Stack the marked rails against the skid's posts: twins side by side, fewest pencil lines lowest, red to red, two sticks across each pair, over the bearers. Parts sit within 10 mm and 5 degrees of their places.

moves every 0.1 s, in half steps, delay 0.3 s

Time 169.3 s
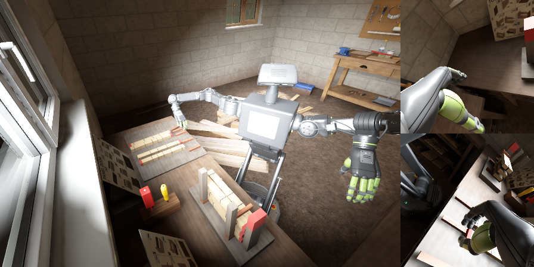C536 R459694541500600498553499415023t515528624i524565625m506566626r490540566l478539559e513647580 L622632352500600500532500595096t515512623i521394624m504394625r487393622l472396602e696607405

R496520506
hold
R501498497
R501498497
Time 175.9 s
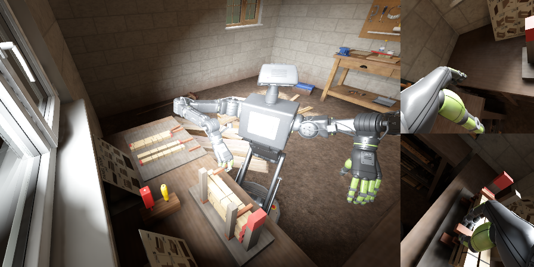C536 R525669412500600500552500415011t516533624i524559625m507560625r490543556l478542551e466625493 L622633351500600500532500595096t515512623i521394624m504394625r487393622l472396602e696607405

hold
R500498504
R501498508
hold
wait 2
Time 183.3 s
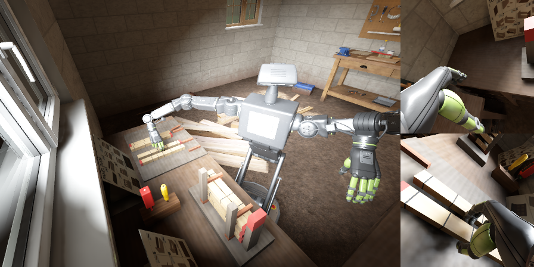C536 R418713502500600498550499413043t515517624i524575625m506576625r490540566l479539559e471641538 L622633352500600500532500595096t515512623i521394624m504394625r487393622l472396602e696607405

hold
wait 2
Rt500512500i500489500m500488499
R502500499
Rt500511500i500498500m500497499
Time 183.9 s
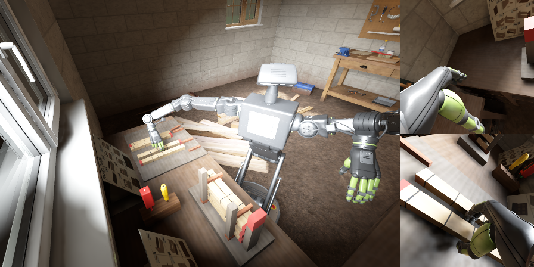C536 R418714503500600498550499413044t515517624i524576625m507576626r490540566l479539559e470642537 L622633352500600500532500595096t515512623i521394624m504394625r487393622l472396602e696607405

Rt501506498i499499499m500498498
Rt503522493i498491497m499491496r500500497l500501498
R500500500t504534486i497481494m499481493
Rt504537485i497480494m499480492l501500497
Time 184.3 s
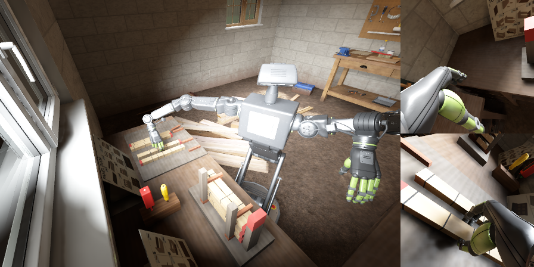C536 R418714503499600498550499413033t515524625i524572625m507572625r490540566l479539559e470642537 L622633352500600500532500595096t515512623i521394624m504394625r487393622l472396602e696607405

R502492499t504538484i498478494m499479492r500500497l501500498
R502466499l501501498
R503434497r500500497l500500498
R516412492500502500500i497480493r500500497l500500498
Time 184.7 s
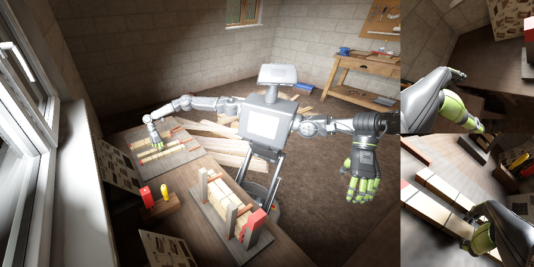C536 R418714503500600498550499413030t515525624i523570625m506570625r490540563l479540557e470642537 L622633352500600500532500595096t515512623i521394624m504394625r487393622l472396602e696607405

R534408483
R561414468499502498500r500501497l500501498
R583422453499504498500
R593426447e541502557
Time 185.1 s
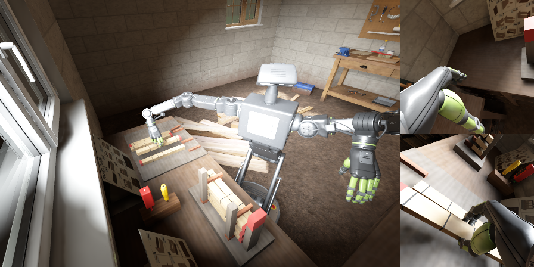C536 R420700502499600499549499413030t514525624i524569625m506570625r491540560l479540554e473638543 L621633352500600500532500595096t515512623i521394624m504394625r487393622l472396602e696607405

R595426445498504501500r499501499l500501498e533510543 Le500502500
R594430438
R593434430499504498500
R591440425501506497500r500501499
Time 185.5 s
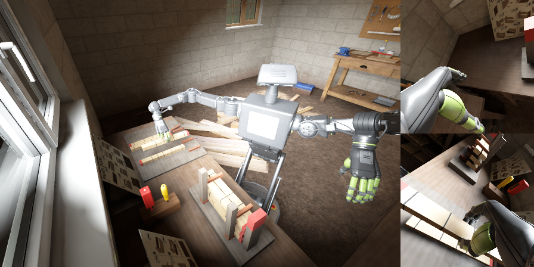C536 R440682492499600499547499412030t514525624i523569625m506570625r490541557l479541552e483638558 L622633352500600500532500595096t515512623i521394624m504394625r487393622l472396602e696607405

R586444418499506498500
R584450412499506498500
R583454409499508498500
R579458404499508498500
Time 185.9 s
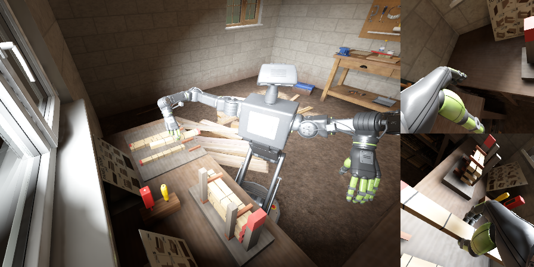C536 R459669476499600499544499410030t514525624i523569625m506570625r490542556l478542551e483637559 L622633352500600500532500595096t515512623i521394624m504394625r487393622l472396602e696607405

R576462401497508499500
R573468399497512499500
R573470399499516498500e460480417
R576476401500522500500e463470403
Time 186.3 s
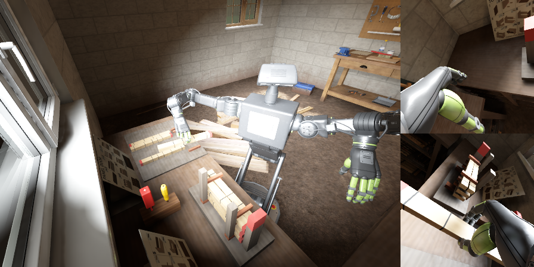C536 R475661458499600499539499408030t514525624i523569625m506570625r490542556l478542551e478636551 L622633352500600500532500595096t515512623i521394624m504394625r487393622l472396602e696607405

R577480400500530500500e468468399
R580488401499540498500e476464387
R581492403499548498500
R577498411498552501500
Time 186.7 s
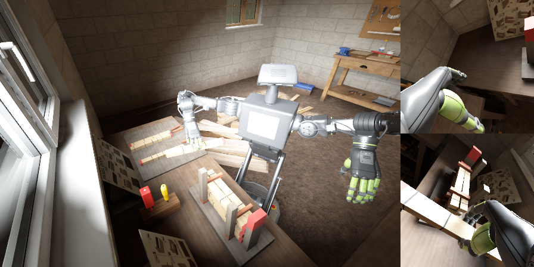C536 R491656436499600499527499404030t514525624i523569625m506570625r490542556l478542551e469631532 L622633352500600500532500595096t515512623i521394624m504394625r487393622l472396602e696607405

R572504419498556501500
R565508430500558500500
R561508436499558498500e539458372
R557510442497558499500e552460378
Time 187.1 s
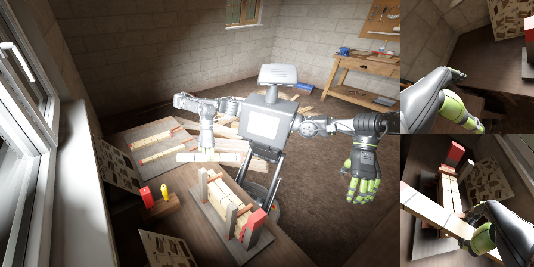C536 R510655414500600499486499401030t514525624i523569625m506569625r490542556l478542551e466621498 L622633352500600500532500595096t515512623i521394624m504394625r487393622l472396602e696607405

R553512448498558501500e560468383
R552512450498558501500e567478389
R549514454499556498500e573486399
R541514461499550498500
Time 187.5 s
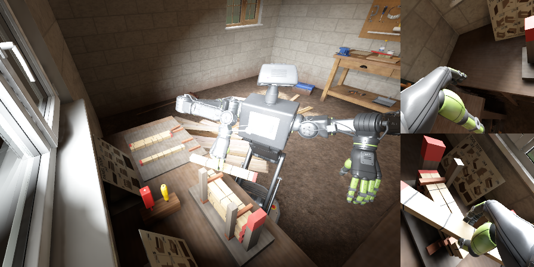C536 R521658402500600499451499413030t514525624i523569625m506569625r490542556l478542551e473614478 L622633352500600500532500595096t515512623i521394624m504394625r487393622l472396602e696607405

R533510468498542501500
R524506480498530501500e548492456
R515502490500518500500t505539483i498481494m499481493r500501500e532484477
R506498498
